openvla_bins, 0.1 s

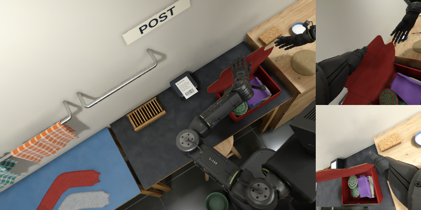R 585 -257 1339, -67 69 27, -7 -42 90, 25, tips 47 87 62, 23 121 81, 4 129 85, -15 122 82, -34 104 70. L 394 -129 1285, 34 13 93, 10 98 -17, 26, tips 47 -87 62, 23 -123 79, 3 -129 85, -15 -123 80, -34 -104 71. Base. Camera 1502, -19 -34 -92

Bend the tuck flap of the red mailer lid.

128 128 128 128 128 128 79 128 128 128 128 128 128 128 128 128 128 128 128 128 128 128 129 130 128 128 128 128 77 128 128 128 128 129 129 128 128 128 128 128 128 128 128 128 128 128 128
